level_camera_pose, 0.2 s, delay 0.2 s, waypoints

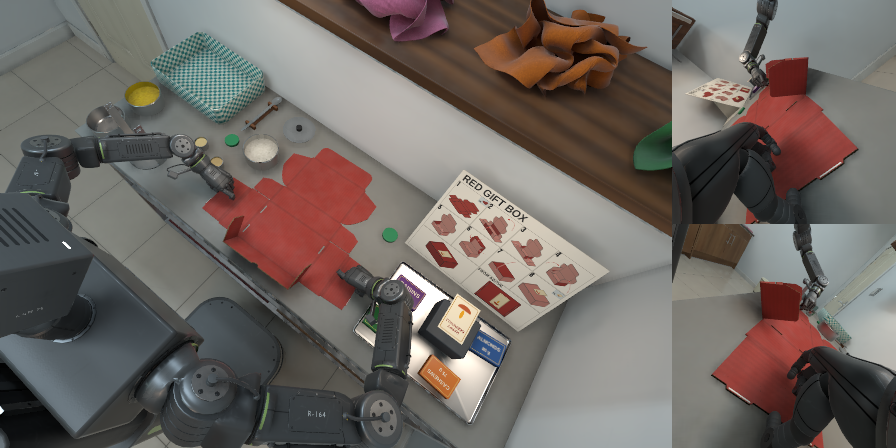R 121 965 232, -11 99 10, -76 -15 64, 29, tips 14 10 91, 13 68 91, 5 36 62, -9 33 56, -18 33 50. L -284 964 518, 13 99 -8, -85 15 50, 30, tips 13 -10 91, 13 -68 91, 5 -37 63, -8 -34 56, -18 -33 51. Base. Camera 967, 8 91 41, 100 -8 0
R530741308489599510424485564029t500500500i500500500m500500500r500500500l500500500 L429741380513599492415515550030t500500500i500500500m500500500r500500500l500500500 B500500500

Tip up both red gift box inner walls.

R530741308488599510425484564029t498501500m500500499l500499499 L430741379514599492415516551029t500499500m500500499r500500499
